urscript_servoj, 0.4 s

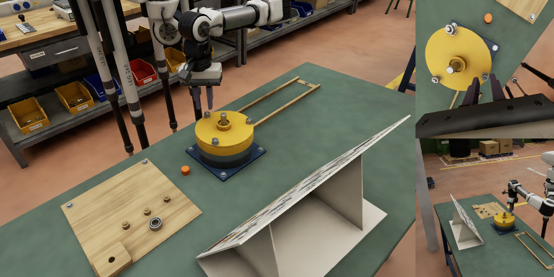R joints -48 96 76 136 77 96 141, 546 -111 144, 2 1 -100, -77 -64 -2, 24. Torso joints 652. Base. Camera 1119 -533 591, -63 46 -63, 64 76 -8
servoj([-0.8422, 1.6676, 1.3197, 2.3752, 1.3409, 1.6796, 2.4648])
rq_move(199)
set_torso([0.652])
set_base([0.000, 0.000, 0.0000])

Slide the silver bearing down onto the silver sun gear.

servoj([-0.5864, 1.7065, 1.3908, 2.1563, 1.3715, 1.6522, 2.3886])
rq_move(149)
set_base([0.000, 0.000, -0.0001])
